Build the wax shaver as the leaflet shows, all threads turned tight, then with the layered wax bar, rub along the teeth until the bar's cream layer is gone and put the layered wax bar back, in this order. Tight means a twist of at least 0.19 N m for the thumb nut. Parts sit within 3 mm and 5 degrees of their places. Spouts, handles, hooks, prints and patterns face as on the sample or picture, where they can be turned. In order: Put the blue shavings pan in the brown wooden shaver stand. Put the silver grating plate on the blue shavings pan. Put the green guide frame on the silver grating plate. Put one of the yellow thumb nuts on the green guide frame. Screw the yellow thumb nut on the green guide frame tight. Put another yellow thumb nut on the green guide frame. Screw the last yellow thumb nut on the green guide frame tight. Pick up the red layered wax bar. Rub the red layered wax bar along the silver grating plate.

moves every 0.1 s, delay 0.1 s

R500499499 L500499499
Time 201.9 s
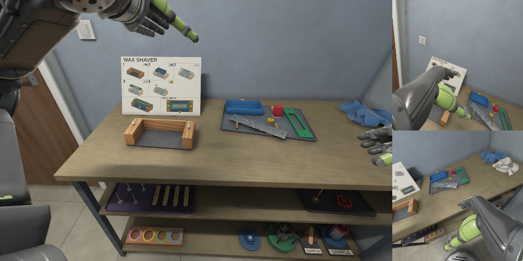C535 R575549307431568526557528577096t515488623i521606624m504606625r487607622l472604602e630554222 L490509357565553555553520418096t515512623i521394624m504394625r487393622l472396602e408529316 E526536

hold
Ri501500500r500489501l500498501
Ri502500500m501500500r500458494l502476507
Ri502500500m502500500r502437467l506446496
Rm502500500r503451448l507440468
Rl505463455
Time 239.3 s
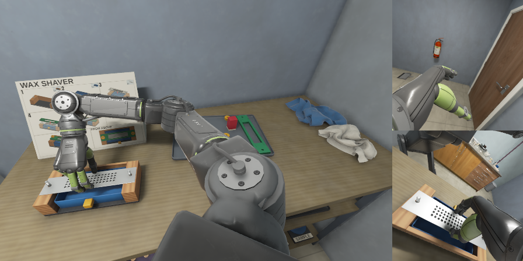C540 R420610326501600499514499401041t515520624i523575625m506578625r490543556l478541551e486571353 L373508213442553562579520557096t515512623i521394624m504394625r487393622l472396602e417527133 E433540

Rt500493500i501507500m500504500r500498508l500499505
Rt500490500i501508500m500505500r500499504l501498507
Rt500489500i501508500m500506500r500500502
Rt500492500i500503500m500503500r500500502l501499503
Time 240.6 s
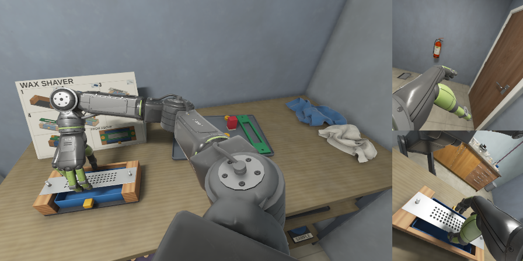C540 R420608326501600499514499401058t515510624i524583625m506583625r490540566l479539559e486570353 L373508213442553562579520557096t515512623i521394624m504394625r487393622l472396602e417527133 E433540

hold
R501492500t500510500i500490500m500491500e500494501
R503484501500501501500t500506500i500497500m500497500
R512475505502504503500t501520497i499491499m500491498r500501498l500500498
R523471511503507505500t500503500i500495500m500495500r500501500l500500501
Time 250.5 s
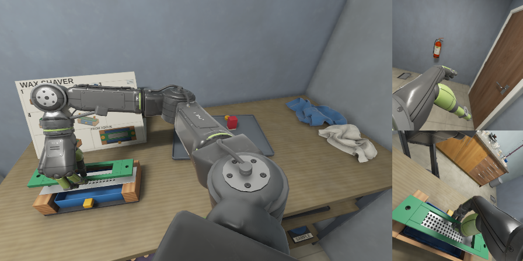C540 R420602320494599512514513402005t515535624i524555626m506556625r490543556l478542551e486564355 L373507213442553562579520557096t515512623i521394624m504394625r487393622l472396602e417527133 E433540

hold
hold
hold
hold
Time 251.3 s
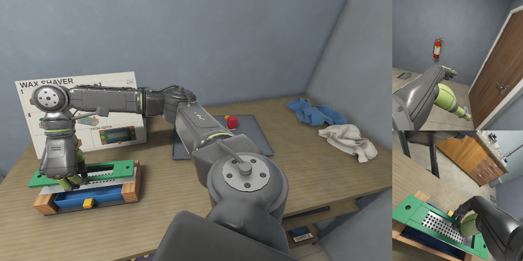C540 R421602320494599512514513402005t515535624i524555626m506556625r490543556l478542551e487564355 L373508213442553562579520557096t515512623i521394624m504394625r487393622l472396602e417527133 E433540

R500499500499500499500
R499501501498501497500
R499503501497501495500
R500504501496501495500
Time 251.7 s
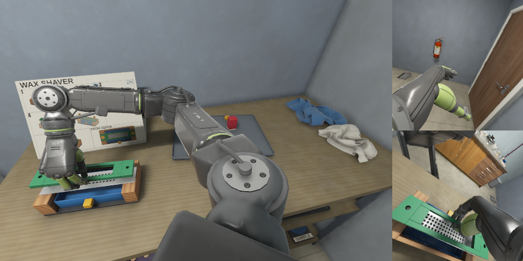C540 R420603320497599510513510401005t515535624i524555626m506556625r490543556l478542551e486564355 L373508213442553562579520557096t515512623i521394624m504394625r487393622l472396602e417527133 E433540

R500504500497501496500
R500504500
R501504500
R501504499
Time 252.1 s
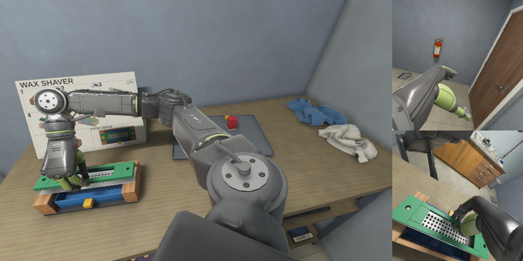C540 R420606320502600506513506401005t515535624i524555626m506556625r490543556l478542551e484566353 L373508213442553562579520557096t515512623i521394624m504394625r487393622l472396602e417527133 E433540

R501504499
R501504500i498491496m500495498
R501503500
R501503500
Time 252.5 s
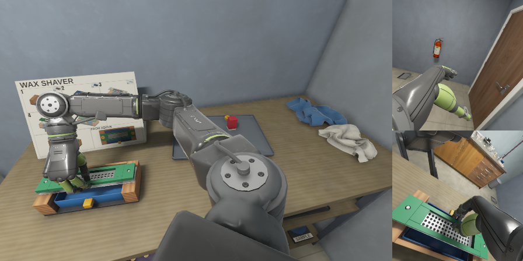C540 R420608320502600506513506401005t515535624i524555626m506556625r490543556l478542551e485567353 L373507213442553562579520557096t515512623i521394624m504394625r487393622l472396602e417527133 E433540

R501503500
R501503500
hold
R501498500
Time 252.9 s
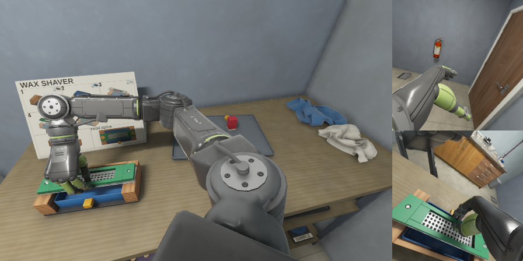C540 R420609320502600506513506401005t515536624i524555626m506556625r490543556l478542551e485567354 L373507213442553562579520557096t515512623i521394624m504394625r487393622l472396602e417527133 E433540

hold
hold
hold
hold
hold
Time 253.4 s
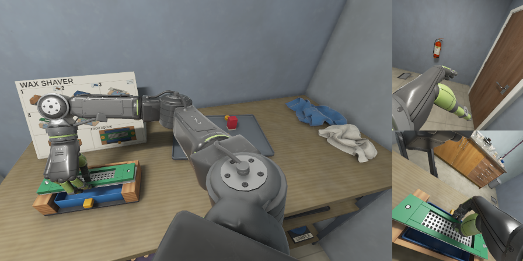C540 R420609320502600506513506401005t515536624i524555626m506557625r490543556l478542551e485567353 L373508213442553562579520557096t515512623i521394624m504394625r487393622l472396602e417527133 E433540

R500497499
R500495499
R501495499
R501496500
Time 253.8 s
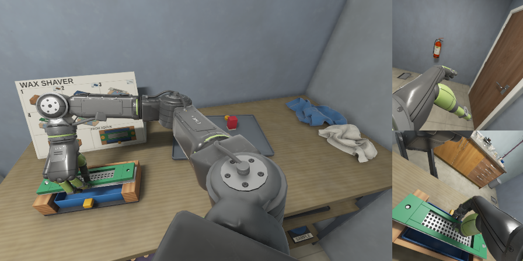C540 R420608320502600506513506401005t515536624i524555626m506557625r490543556l478542551e484567353 L373508213442553562579520557096t515512623i521394624m504394625r487393622l472396602e417527133 E433540

hold
hold
hold
R501498499500500501500
R502498500499500502500
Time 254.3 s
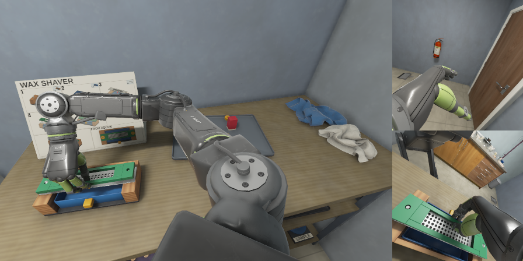C540 R420607320502600506513506401005t515536624i524555626m506557625r490543556l478542551e484567353 L373507213442553562579520557096t515512623i521394624m504394625r487393622l472396602e417527133 E433540

R502499500498500502500
R502501500
R501502500
R501503500500500501500
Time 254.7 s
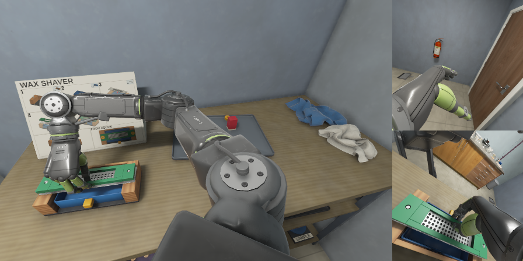C540 R420608320500600504513504401005t515536624i524555626m506557625r490543556l478542551e486567354 L373507213442553562579520557096t515512623i521394624m504394625r487393622l472396602e417527133 E433540

R501503499
R501502500500500501500
R501501500
hold
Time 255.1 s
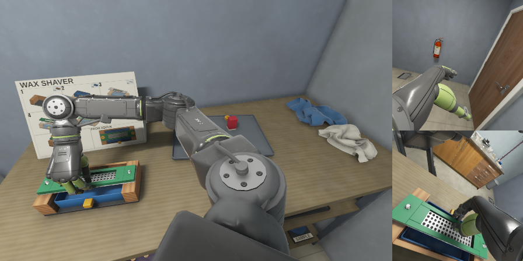C540 R420610320499600504513504401005t515536624i524555626m506557625r490543556l478542551e486568354 L373508213442553562579520557096t515512623i521394624m504394625r487393622l472396602e417527133 E433540

hold
Rt501509498i499495499m500497499
Rt499500500i500499500m500499500
Rt500498500i500502500m500502500
Rt500496500i500504500m500504500
Rt501493500i501511500m500508500r500499502l500499501
Rt501494500i499508500r500498506l501497503
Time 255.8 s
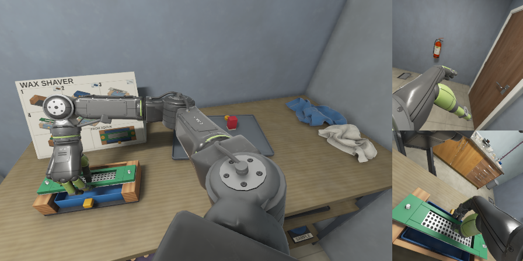C540 R420610320499600504513504401012t514532625i525558626m506560625r490543556l478542551e486568354 L373508213442553562579520557096t515512623i521394624m504394625r487393622l472396602e417527133 E433540

Rt500498500r500499505l501498506
Rm500501500r500499503l501498505
Rr500500502l500500502
Rr500500502l500500502
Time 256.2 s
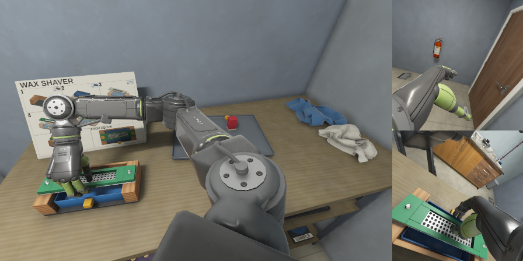C540 R420610320499600504513504401022t515528625i524565626m506565626r490541562l478539556e486568354 L373508213442553562579520557096t515512623i521394624m504394625r487393622l472396602e417527133 E433540

Rr500500502
R501498500r500500502
R501497500r500500502l500500502
Rr500500502
Rr500500502l501500501
hold
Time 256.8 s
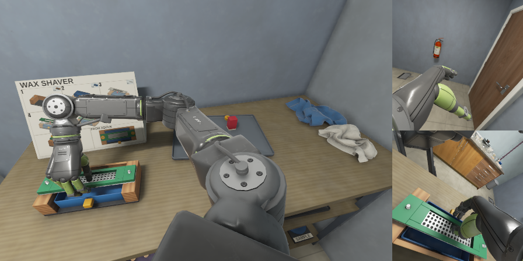C540 R420609320499600504513504401022t515529625i524565626m506565626r490541565l478539559e486568354 L373508213442553562579520557096t515512623i521394624m504394625r487393622l472396602e417527133 E433540

hold
R501493499
R501485499
R501474499
R501468500
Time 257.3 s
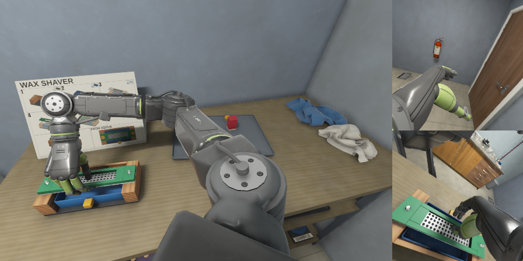C540 R420606320499600504513504401022t515529625i524565626m506565626r490541566l479539559e486567354 L373508213442553562579520557096t515512623i521394624m504394625r487393622l472396602e417527133 E433540

R500472500
R500481500
R501491500
hold
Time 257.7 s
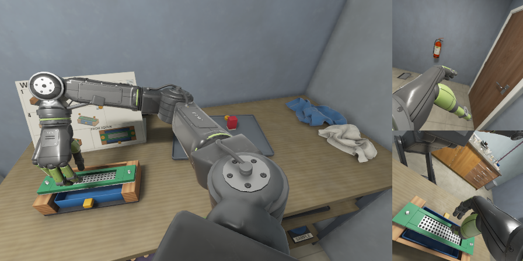C540 R420595320498600504513504401022t515529625i524565626m506565626r490541566l479539559e485563354 L373508213442553562579520557096t515512623i521394624m504394625r487393622l472396602e417527133 E433540

hold
hold
hold
B497498500
B488491501
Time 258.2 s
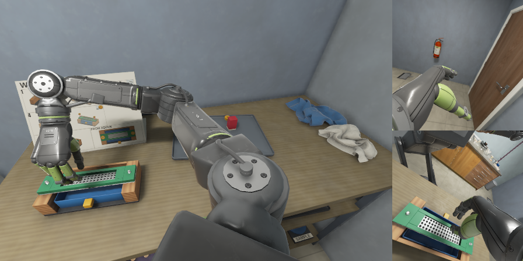C540 R420595320499600504513504401022t515529625i524565626m506565626r490541566l479539559e485563354 L373508213442553562579520557096t515512623i521394624m504394625r487393622l472396602e417527133 E433540

B476482501
R506497501499500501500 B465474501
R508497502 B458468501
B455466502
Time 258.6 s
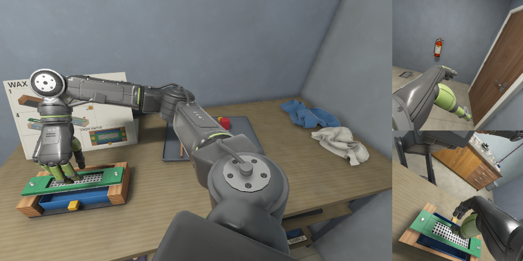C540 R422595320499600504513504401022t515529625i524565626m506565626r490541566l479539559e484563354 L374508213442553562580520557096t515512623i521394624m504394625r487393622l472396602e416527133 E433540

B457468502
B463472502
B472479502
B484488501
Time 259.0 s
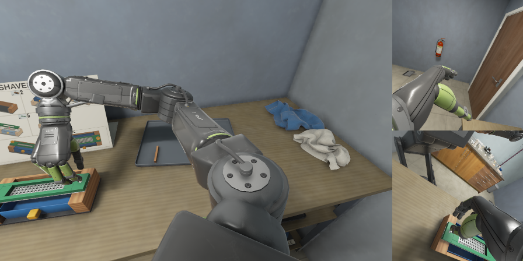C540 R420595320498600503513504401022t515529625i524565626m506565626r490541566l479539559e481563353 L373507213442553562579521557096t515512623i521394624m504394625r487393622l472396602e414527132 E433540

hold
hold
hold
hold
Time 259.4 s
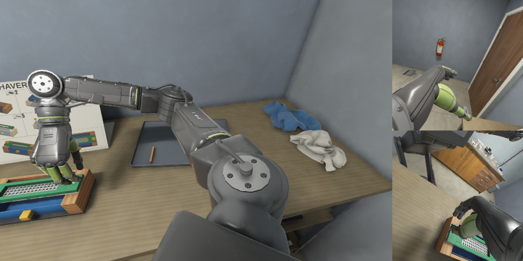C540 R420595320498600504513504401022t515529625i524565626m506565626r490541566l479539559e485563354 L373508213442553562579520557096t515512623i521394624m504394625r487393622l472396602e418528133 E433540

hold
hold
hold
hold
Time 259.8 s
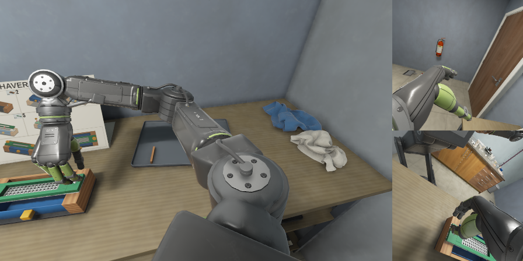C540 R420595320498600504513504401022t515529625i524565626m506565626r490541566l479539559e484563354 L373507213442553562579520557096t515512623i521394624m504394625r487393622l472396602e417527133 E433540

hold
hold
E506500
E527503
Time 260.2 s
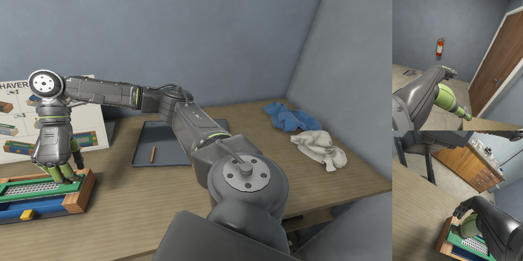C540 R421595320498600504512504401022t515529625i524565626m506565626r490541566l479539559e485563354 L373508214442553562580520557096t515512623i521394624m504394625r487393622l472396602e417527134 E434540

E558507
E588510
E603512
E596511
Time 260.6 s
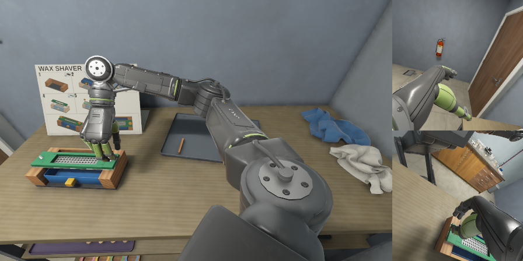C541 R446594338499600504487504401022t515529625i524565626m506565626r490541566l479539559e517562354 L373507246460553575591520535096t515512623i521394624m504394625r487393622l472396602e395527158 E448541

E569508
hold
hold
hold
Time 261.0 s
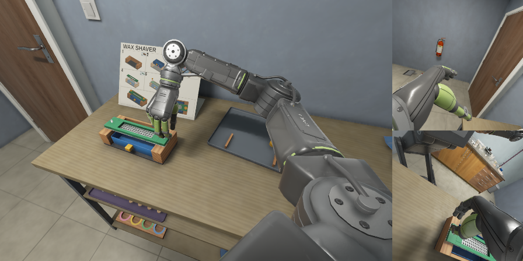C543 R479594349500600504459504409022t515529625i524565626m506565626r490541566l479539559e552562344 L383506283483553583598520507096t515512623i521394624m504394625r487393622l472396602e379526192 E465543

hold
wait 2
R502499500
R507499501500502500500t500488500i500511500m500512500
R514499503500505500500t500485500i500514500m500515500
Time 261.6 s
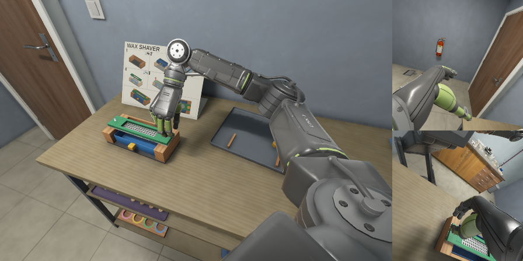C543 R481594349501600504458504409023t515528625i524566626m506565626r490541566l479539559e553562344 L384506284484553583598520507096t515512623i521394624m504394625r487393622l472396602e379526192 E465543

R526498507500508500500i500512499
R538498512500511500500
R546498514499514500500
R549497515499516501500
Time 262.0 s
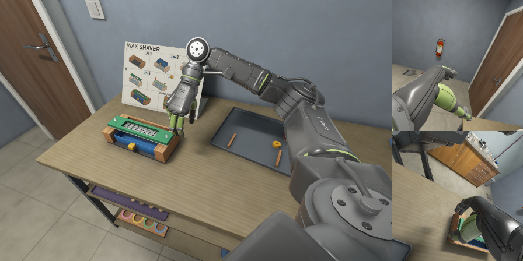C543 R493593354501600504446504416051t515514625i524580625m507580626r490541566l479539559e564562342 L384506283484553583598520506096t515512623i521394624m504394625r487393622l472396602e379526192 E465543

R550497515499516501500
R549498515500516500500
R549498515500516499500e536491479
R548498514499515500500e532490479
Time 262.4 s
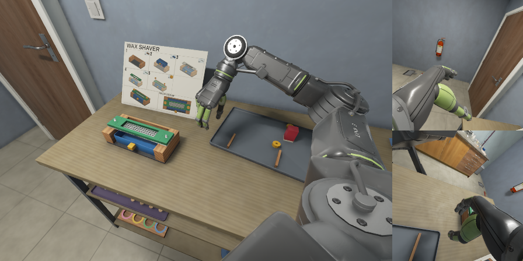C543 R514593361501600503427503432051t515514625i524580625m507580626r490541566l479539559e582560334 L384506284484553583598520506096t515512623i521394624m504394625r487393622l472396602e378526192 E465543

R549498515499515500500e529491478
R549499515500515500500
R549499515500516500500
R548500514500516500500
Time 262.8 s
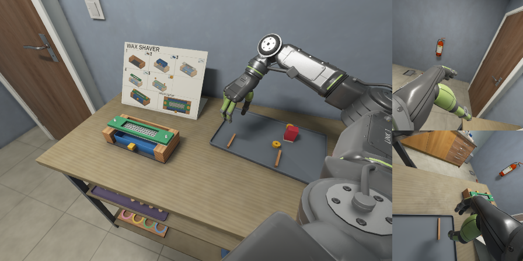C543 R536593368501600501413502451051t515514625i524580625m507580626r490541566l479539559e595556324 L383506284484553583598520506096t515512623i521394624m504394625r487393622l472396602e378526192 E465543

R548500514500516500500
R548500514500515500500
R549501515500515500500
R548501515500515500500
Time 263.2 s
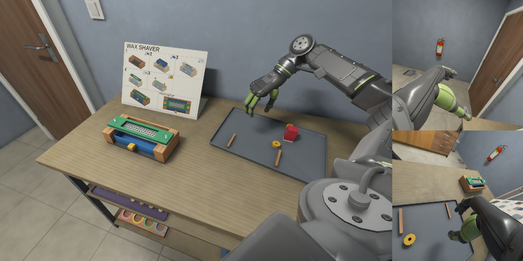C543 R557593375501600500404501473051t515514625i524580625m507580626r490541566l479539559e603554316 L383506284484553583598520506096t515512623i521394624m504394625r487393622l472396602e378526192 E465543

R548502515500516500500
R548502514500516500500
R547502514500515500500
R547503514500515500500
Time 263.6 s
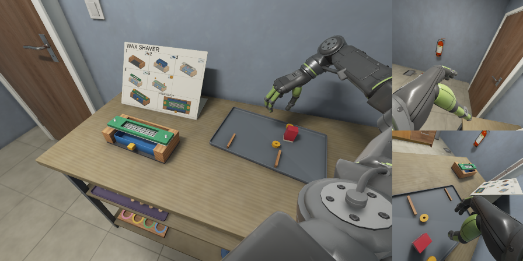C543 R581595383500600500400500500051t515514625i524580625m507580626r490541566l479539559e605552313 L383506284484553583598520506096t515512623i521394624m504394625r487393622l472396602e378526192 E465543

R543509513500514500500
R538516512500513499500
R529524509500510499500
R519531506500506499500
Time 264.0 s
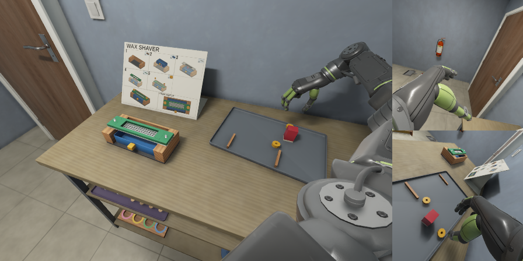C543 R597600388499600499402500518051t515514625i524580625m507580626r490541566l479539559e603554316 L383506284484553583598520506096t515512623i521394624m504394625r487393622l472396602e378526192 E465543

R509534503500503499500
R503533501
R499525499
R499517499
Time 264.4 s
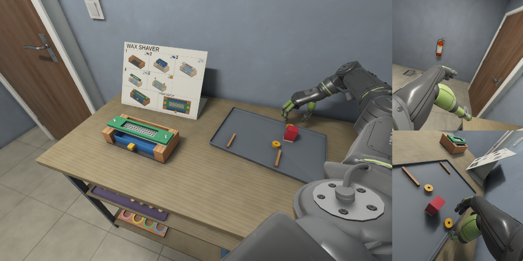C543 R601615389500600499402500522051t515514625i524580625m507580626r490541566l479539559e600558319 L383506284484553583598520506096t515512623i521394624m504394625r487393622l472396602e378526192 E465543

R499507499
R499501499
hold
hold
hold
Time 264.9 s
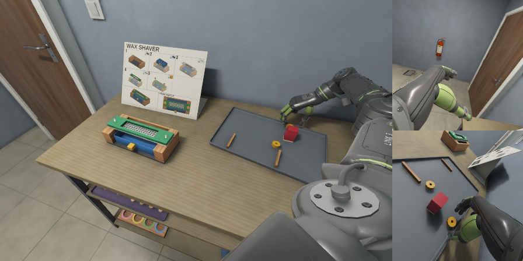C543 R601618389500600499402500521051t515514625i524580625m507580626r490541566l479539559e599559320 L383506284483553583598520507096t515512623i521394624m504394625r487393622l472396602e378526192 E465543

hold
hold
R498498499
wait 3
R500502499t500507500i500495501m500495500
R500507499
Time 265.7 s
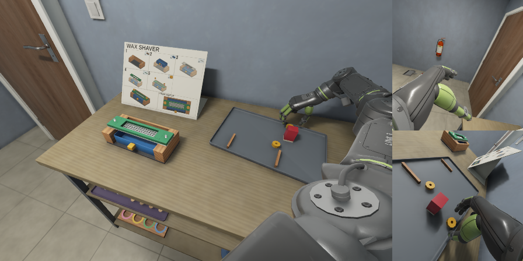C543 R600618389500600499402500521051t515514625i524580625m507580626r490541566l479539559e600559320 L383506284484553583598520507096t515512623i521394624m504394625r487393622l472396602e378526192 E465543

R499510499t500507500i500495500m500494500
R499510499t500505500i500493500m500494500
R500507498501500500500t500505500i500493500m500494500
R500504498t500505500i500494500m500494500
